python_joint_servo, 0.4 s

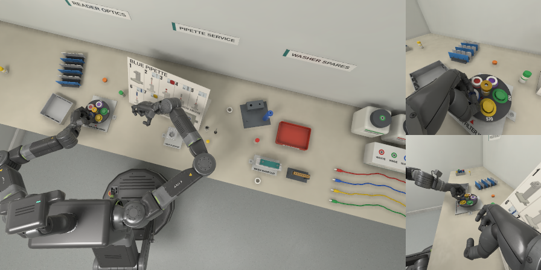R joints 81 57 -80 89 132 -63 -14, 458 -177 144, -48 46 -75, 69 72 0, 29, tips 16 16 107, 16 77 107, 6 43 74, -10 40 66, -22 39 60. L joints 61 41 -75 118 17 -80 121, 512 102 54, 33 -44 -84, -82 -57 -2, 1, tips 19 -35 103, 19 -59 105, 7 -43 74, -10 -40 66, -21 -39 60. Torso joints 254. Base. Camera 150 -481 1357, 18 -1 -98, -2 -100 0
right.servo_j([1.410, 1.001, -1.397, 1.554, 2.303, -1.096, -0.244])
right.gripper.move(0.029)
right.move_thumb(0.016, 0.016, 0.107)
right.move_index(0.016, 0.077, 0.107)
right.move_middle(0.006, 0.043, 0.074)
right.move_ring(-0.010, 0.040, 0.066)
right.move_little(-0.022, 0.039, 0.060)
left.servo_j([1.058, 0.711, -1.310, 2.061, 0.302, -1.396, 2.115])
left.gripper.move(0.001)
left.move_thumb(0.019, -0.035, 0.103)
left.move_index(0.019, -0.059, 0.105)
left.move_middle(0.007, -0.043, 0.074)
left.move_ring(-0.010, -0.040, 0.066)
left.move_little(-0.021, -0.039, 0.060)
torso.move(0.254)
base.move(0.000, 0.000, 0.000)

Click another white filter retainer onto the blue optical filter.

right.servo_j([1.413, 0.999, -1.397, 1.551, 2.303, -1.099, -0.243])
right.move_index(0.016, 0.077, 0.108)
right.move_little(-0.021, 0.039, 0.060)
left.servo_j([1.038, 0.703, -1.325, 2.035, 0.288, -1.380, 2.119])
left.gripper.move(0.014)
left.move_thumb(0.016, -0.026, 0.109)
left.move_index(0.016, -0.069, 0.110)
left.move_middle(0.006, -0.043, 0.074)
torso.move(0.253)
